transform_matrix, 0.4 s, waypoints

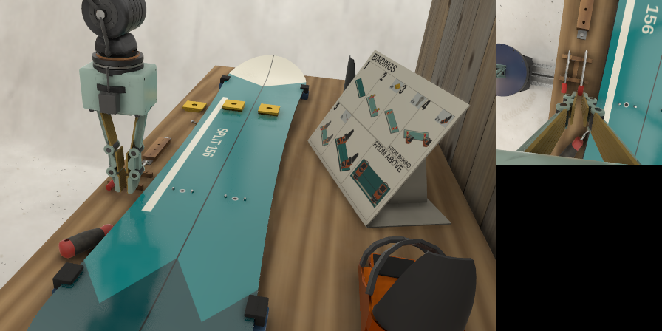R 20 -742 10, 2 0 -100, 1 -100 0, 12. Base. Camera -760 -1088 483, 88 11 -46, 15 -99 7
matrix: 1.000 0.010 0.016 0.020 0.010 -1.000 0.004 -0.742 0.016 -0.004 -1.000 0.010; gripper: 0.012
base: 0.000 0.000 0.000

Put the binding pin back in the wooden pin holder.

matrix: 1.000 0.007 0.013 0.020 0.007 -1.000 -0.001 -0.742 0.013 0.001 -1.000 0.000; gripper: 0.000
